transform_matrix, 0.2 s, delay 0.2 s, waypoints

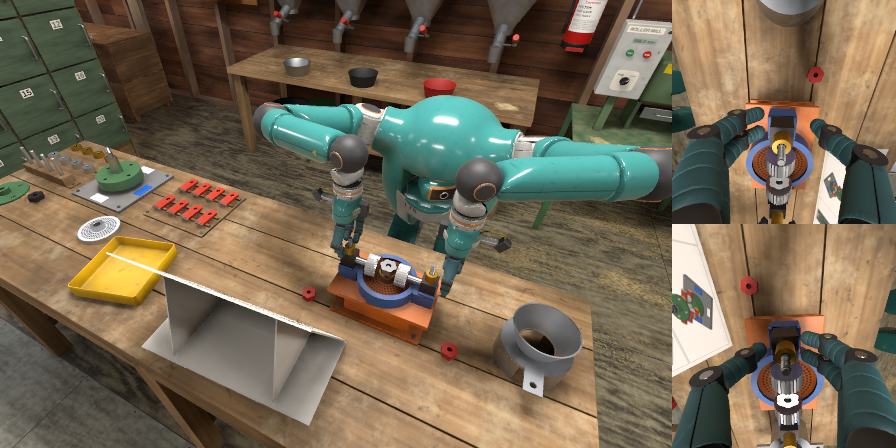R 496 -105 163, -1 -1 -100, -100 0 1, 38, tips 0 -28 146, 12 26 147, -12 27 147. L 496 129 170, 0 1 -100, 100 0 0, 50, tips 0 38 146, 12 -29 147, -12 -29 147. Base. Camera 1025 134 726, -68 -34 -66, -44 90 -1
right matrix: 0.005 -1.000 -0.006 0.496 -1.000 -0.005 -0.009 -0.105 0.009 0.006 -1.000 0.163; gripper: 0.038; thumb: 0.000 -0.028 0.146; index: 0.012 0.026 0.147; middle: -0.012 0.027 0.147
left matrix: -0.002 1.000 0.004 0.496 1.000 0.002 0.006 0.129 0.006 0.004 -1.000 0.170; gripper: 0.050; thumb: 0.000 0.038 0.146; index: 0.012 -0.029 0.147; middle: -0.012 -0.029 0.147
base: 0.000 0.000 0.000

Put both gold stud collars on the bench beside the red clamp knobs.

right matrix: -0.004 -1.000 -0.007 0.497 -1.000 0.004 -0.007 -0.099 0.007 0.007 -1.000 0.161; index: 0.012 0.027 0.147
left matrix: 0.024 1.000 -0.002 0.496 1.000 -0.024 0.004 0.104 0.004 -0.002 -1.000 0.163; gripper: 0.041; thumb: 0.000 0.031 0.146; index: 0.012 -0.025 0.146; middle: -0.012 -0.025 0.146
base: 0.000 0.000 0.001
